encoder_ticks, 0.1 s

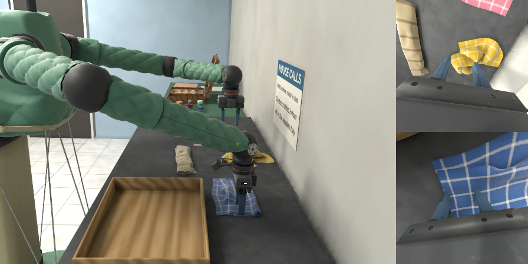R joints 89 49 -114 82 92 -65 33, 864 -419 864, 0 -1 -100, 0 100 -1, 56. L joints 78 28 -81 87 79 -93 -31, 862 55 1014, 0 0 -100, 100 1 0, 51. Torso joints 758. Base. Camera 720 -1458 1431, 0 96 -29, 100 0 2
3062,2607,752,2983,3097,1303,2418,56,2935,2365,1131,3042,2942,991,1692,51,758,0,0,2048

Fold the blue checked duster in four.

3061,2606,752,2983,3097,1304,2419,46,2935,2364,1131,3042,2942,991,1692,51,758,0,0,2048
